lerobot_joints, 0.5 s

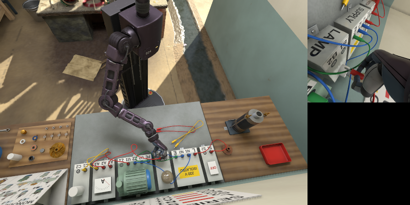R joints 16 43 -37 84 -37 -32 14, 571 -342 114, 60 -71 -36, 76 64 1, 2, tips 14 27 90, 16 45 92, 5 38 52, -9 36 47, -18 35 43. Torso joints 788. Base. Camera 598 -461 1026, -31 33 -89, 68 73 3
{"j1.pos": 15.6, "j2.pos": 42.5, "j3.pos": -36.8, "j4.pos": 84.3, "j5.pos": -36.9, "j6.pos": -32.3, "j7.pos": 14.0, "grip.pos": 2, "thumb_x.pos": 14.3, "thumb_y.pos": 27.2, "thumb_z.pos": 90.4, "index_x.pos": 15.8, "index_y.pos": 44.8, "index_z.pos": 92.2, "middle_x.pos": 5.5, "middle_y.pos": 38.4, "middle_z.pos": 52.4, "ring_x.pos": -8.7, "ring_y.pos": 36.4, "ring_z.pos": 47.1, "little_x.pos": -18.2, "little_y.pos": 34.8, "little_z.pos": 42.9, "t1.pos": 787.6, "forward.pos": 0.0, "left.pos": 0.0, "turn_left.pos": 0.0}

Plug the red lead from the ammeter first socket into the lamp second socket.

{"j1.pos": 15.4, "j2.pos": 42.8, "j3.pos": -36.8, "j4.pos": 84.6, "j5.pos": -36.8, "j6.pos": -32.3, "j7.pos": 14.0, "grip.pos": 0, "thumb_x.pos": 17.4, "thumb_y.pos": 49.2, "thumb_z.pos": 74.9, "index_x.pos": 22.8, "index_y.pos": 19.5, "index_z.pos": 65.7, "middle_x.pos": 5.5, "middle_y.pos": 37.9, "middle_z.pos": 52.8, "ring_x.pos": -9.0, "ring_y.pos": 35.8, "ring_z.pos": 46.8, "little_x.pos": -17.9, "little_y.pos": 34.8, "little_z.pos": 42.8, "t1.pos": 787.6, "forward.pos": 0.1, "left.pos": 0.1, "turn_left.pos": 0.0}
